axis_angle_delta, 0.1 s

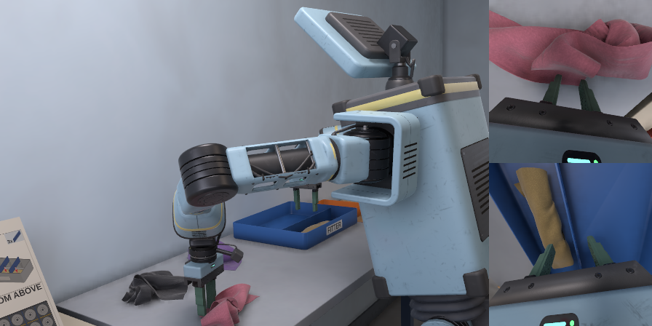R 547 -381 94, -1 0 -100, 100 1 -1, 62. L 393 353 17, 0 -1 -100, -19 98 -1, 34. Base. Camera -435 1241 534, 61 -78 -14, -79 -61 -5

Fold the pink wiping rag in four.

right position: 0.0 0.0 0.0
left position: 0.0 0.0 -0.1; rotation: 0.71 -0.01 -0.71 0.7
base: 0.0 0.0 0.0
